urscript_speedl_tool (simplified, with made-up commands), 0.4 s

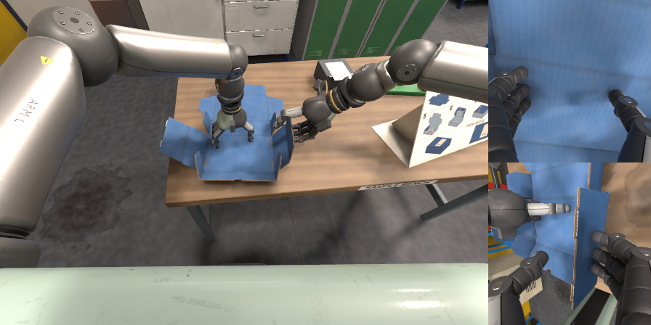R 125 476 419, -60 78 14, 80 60 9, 54, tips 0 -36 145, 23 35 147, 0 35 147, -23 35 147. L -39 592 472, -1 100 1, 100 1 7, 100, tips 0 60 145, 23 -58 147, 0 -58 147, -23 -59 147. Base. Head -1 58. Camera 611, 0 84 53, 100 0 0

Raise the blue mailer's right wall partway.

right: speedl(in_tool([0.085, 0.022, -0.066, -0.48, -0.13, 0.05]), a=5)
right: rq_move(188)
right: set_thumb([0.000, 0.022, 0.000])
right: set_index([0.000, -0.021, 0.000])
right: set_middle([0.000, -0.019, 0.000])
right: set_ring([0.000, 0.002, 0.000])
left: speedl(in_tool([0.000, 0.000, 0.000, 0.00, 0.00, 0.00]), a=5)
left: rq_move(46)
left: set_thumb([0.000, 0.000, 0.000])
left: set_index([0.000, 0.000, 0.000])
left: set_middle([0.000, 0.000, 0.000])
left: set_ring([0.000, 0.003, -0.001])
set_base([0.000, 0.000, 0.000])
set_head([0.00, 0.00])
